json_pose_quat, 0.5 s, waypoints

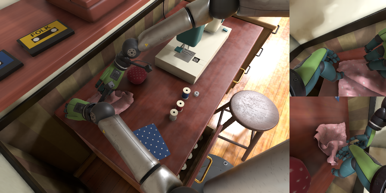R 706 -48 33, 60 -9 -79, -12 97 -20, 43, tips 15 18 124, 21 76 125, 4 75 125, -12 76 122, -28 78 109. L 731 102 32, 31 -19 -93, -94 -21 -27, 43, tips 15 -18 124, 21 -75 125, 4 -76 125, -13 -76 122, -27 -78 109. Camera 335 288 648, 27 -48 -83, -89 -46 -2
{"right": {"position": [0.706, -0.048, 0.033], "rotation": [0.313, -0.091, 0.942, -0.078], "gripper": 0.043, "thumb": [0.015, 0.018, 0.124], "index": [0.021, 0.076, 0.125], "middle": [0.004, 0.075, 0.125], "ring": [-0.012, 0.076, 0.122], "little": [-0.028, 0.078, 0.109]}, "left": {"position": [0.731, 0.102, 0.032], "rotation": [0.029, -0.754, 0.630, -0.184], "gripper": 0.043, "thumb": [0.015, -0.018, 0.124], "index": [0.021, -0.075, 0.125], "middle": [0.004, -0.076, 0.125], "ring": [-0.013, -0.076, 0.122], "little": [-0.027, -0.078, 0.109]}}

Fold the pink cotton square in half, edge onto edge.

{"right": {"position": [0.590, -0.060, 0.089], "rotation": [0.292, -0.177, 0.934, -0.101], "index": [0.020, 0.076, 0.126]}, "left": {"position": [0.689, 0.113, 0.078], "rotation": [0.023, -0.728, 0.668, -0.154], "gripper": 0.042, "middle": [0.004, -0.076, 0.126], "little": [-0.028, -0.078, 0.110]}}
